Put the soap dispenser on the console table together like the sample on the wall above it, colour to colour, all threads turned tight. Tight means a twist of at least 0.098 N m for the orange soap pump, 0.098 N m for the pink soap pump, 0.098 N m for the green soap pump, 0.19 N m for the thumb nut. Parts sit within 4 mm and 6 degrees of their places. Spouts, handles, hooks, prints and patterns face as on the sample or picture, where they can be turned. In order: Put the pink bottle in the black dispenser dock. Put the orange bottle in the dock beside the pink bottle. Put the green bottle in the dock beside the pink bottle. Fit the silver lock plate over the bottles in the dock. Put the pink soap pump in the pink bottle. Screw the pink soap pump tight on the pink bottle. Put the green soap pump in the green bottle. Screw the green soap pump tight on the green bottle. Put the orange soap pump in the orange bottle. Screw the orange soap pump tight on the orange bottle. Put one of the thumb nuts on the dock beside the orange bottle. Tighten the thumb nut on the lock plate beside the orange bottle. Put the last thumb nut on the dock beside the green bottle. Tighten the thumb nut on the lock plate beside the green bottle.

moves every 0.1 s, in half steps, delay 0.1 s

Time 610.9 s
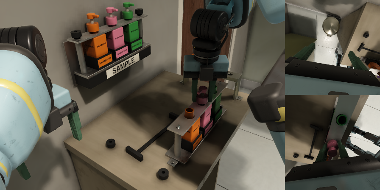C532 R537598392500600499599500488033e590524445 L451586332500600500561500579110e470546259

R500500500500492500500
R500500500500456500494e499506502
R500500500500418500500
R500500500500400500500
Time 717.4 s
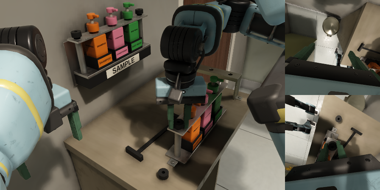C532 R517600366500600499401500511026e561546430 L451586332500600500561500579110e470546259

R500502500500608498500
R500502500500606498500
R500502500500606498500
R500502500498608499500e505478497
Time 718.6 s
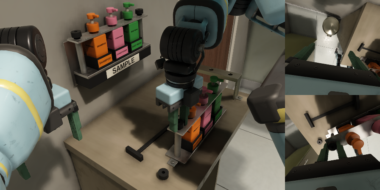C532 R517600366500600500582500557026e563532426 L451586332500600500561500579110e470546259

R500502502498606500500
R500502502500600500500
R500502502500562500500
R500502502500522500500
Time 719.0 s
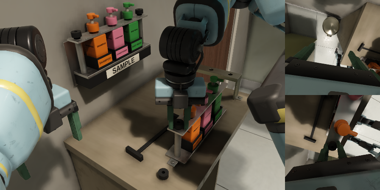C532 R517600366501600499599499487026e564527424 L451586332500600500561500579110e470546259

hold
hold
R500500500500500500500
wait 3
R500500500500500500510
hold
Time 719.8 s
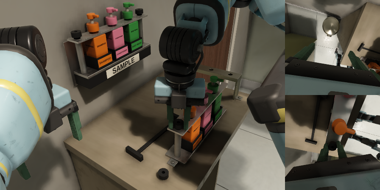C532 R517600366501600499598499482026e564526423 L451586332500600500561500579110e470546259

hold
hold
R500500500500496500500
R500500500500462500500
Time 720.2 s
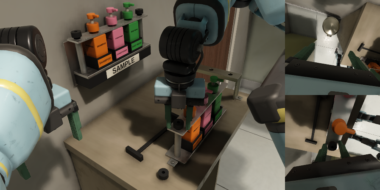C532 R517600366501600499598499482036e564526423 L451586332500600500561500579110e470546259

R500502502500420500500
R500502502500398500500
R500500500500394500500
R500500500500394500500
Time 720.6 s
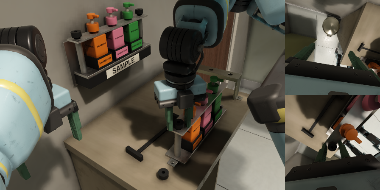C532 R517600366501600499595499531036e564530426 L451586332500600500561500579110e470546259

R500500500500394500500
R500500500500394500500e498520509
R500500500500394500500
R500500500498394500500
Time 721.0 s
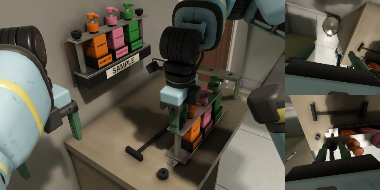C532 R517600366501600500544500590036e562536428 L451586332500600500561500579110e470546259

R500500500498392500500
R500500500500392502500e497518505
R500500500500394502500
R500500500500394500500
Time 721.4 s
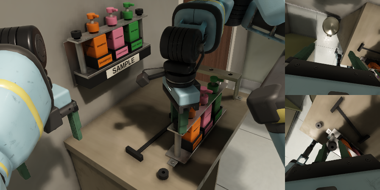C532 R517600366500600499465501594036e562541429 L451586332500600500561500579110e470546259

R500502500500394500500
R498500500500394500500e496516501
R500500500500394500500
R500500500500392502500
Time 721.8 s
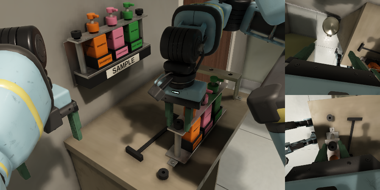C532 R517600366501600499408501540036e561545430 L451586332500600500561500579110e470546259

R500500500500392502500
R500500500500394500500e498510500
R500500500500394500500
R500500500500394500500
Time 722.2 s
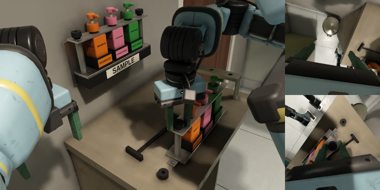C532 R517600366500600499408500461036e560548430 L451586332500600500561500579110e470546259

R500500500500394500500
R500500498500394500500
R500500500500394500500
R500500500500392502500
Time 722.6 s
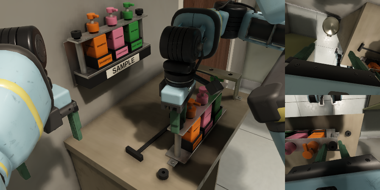C532 R517600366501600499463499407036e560552430 L451586332500600500561500579110e470546259

R500500500500392502500e497502497
R500500500500394500500
R500500500500396500500
R500500500500430500500
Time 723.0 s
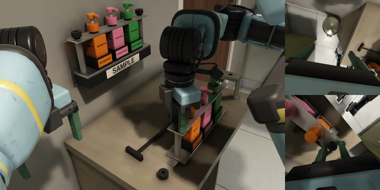C532 R517600366501600499542498409036e559554430 L451586332500600499561500579110e470546259

R500500498500472500500
hold
R500500500500500500486
hold
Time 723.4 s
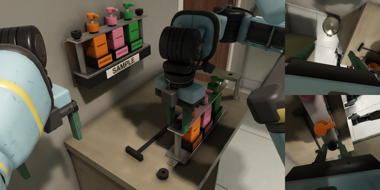C532 R517600366501600499569498427036e559555430 L451586332500600500561500579110e470546259

hold
R500500500500500500492
hold
hold
R500500502500500500504
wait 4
R500500500500544500500
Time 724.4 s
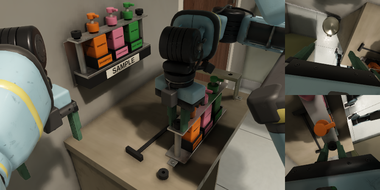C532 R517600366501600499569498427026e559555430 L451586332500600500561500579110e470546259

R500500502500588500500
R500500502500604500500
R500500500500474500500
hold
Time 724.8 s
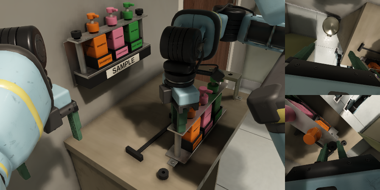C532 R517600366500600499524499403027e559554430 L451586332500600500561500579110e470546259

hold
hold
hold
R500500500500510500500
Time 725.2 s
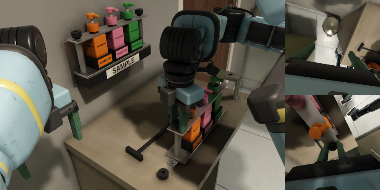C532 R517600366501600499553499415026e559555430 L451586332500600500561500579110e470546259

R500500500500518500500
R500500498500514500500
hold
hold
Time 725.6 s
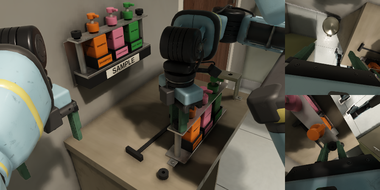C532 R517600366501600499546499411026e559555430 L451586332500600500561500579110e470546259

hold
R500500500500512500500
R500500500500522500500
R500500498500518500500
hold
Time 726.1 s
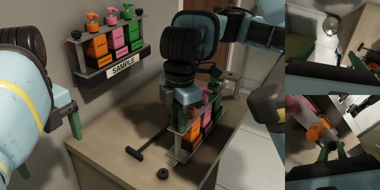C532 R517600366501600499539499408026e559555430 L451586332500600500561500579110e470546259

hold
R500500498500502500513
hold
hold
